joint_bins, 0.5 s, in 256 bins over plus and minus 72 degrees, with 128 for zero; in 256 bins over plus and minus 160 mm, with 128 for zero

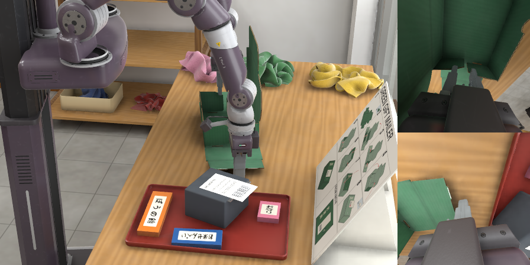R joints 15 44 49 65 1 22 -16, 442 -294 22, 0 1 -100, 0 -100 -1, 0. L joints -11 50 15 99 0 15 -79, 446 112 80, 2 0 -100, -100 0 -2, 31. Torso joints 793. Base. Camera 262 -1771 896, 5 89 -45, 100 -5 0

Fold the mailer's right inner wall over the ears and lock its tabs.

125 126 129 130 132 128 127 0 130 128 128 128 128 128 126 87 128 128 128 128
